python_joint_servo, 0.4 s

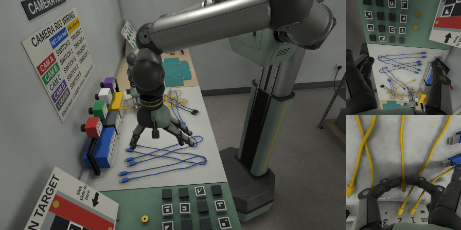R joints 70 47 -106 62 -49 8 18, 579 -401 7, 9 14 -99, -1 99 14, 11, tips 0 -15 129, 23 102 129, 0 14 130, -23 103 129. L joints 117 27 -131 73 -70 31 -67, 645 280 334, 1 0 -100, 94 -33 1, 126, tips 0 76 145, 23 -102 129, 0 -74 147, -23 -102 129. Torso joints 814. Base. Camera 748 715 791, -27 -74 -62, -92 38 -5
right.servo_j([1.220, 0.817, -1.857, 1.074, -0.849, 0.141, 0.310])
right.gripper.move(0.011)
right.move_thumb(0.000, -0.015, 0.129)
right.move_index(0.023, 0.102, 0.129)
right.move_middle(0.000, 0.014, 0.130)
right.move_ring(-0.023, 0.103, 0.129)
left.servo_j([2.050, 0.476, -2.281, 1.268, -1.229, 0.537, -1.168])
left.gripper.move(0.126)
left.move_thumb(0.000, 0.076, 0.145)
left.move_index(0.023, -0.102, 0.129)
left.move_middle(0.000, -0.074, 0.147)
left.move_ring(-0.023, -0.102, 0.129)
torso.move(0.814)
base.move(0.000, 0.000, 0.000)

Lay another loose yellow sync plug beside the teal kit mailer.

right.servo_j([1.207, 0.806, -1.858, 1.056, -0.837, 0.144, 0.305])
right.gripper.move(0.012)
right.move_ring(-0.023, 0.102, 0.129)
left.servo_j([2.050, 0.475, -2.282, 1.266, -1.229, 0.538, -1.169])
left.move_index(0.023, -0.102, 0.130)
left.move_ring(-0.023, -0.102, 0.130)
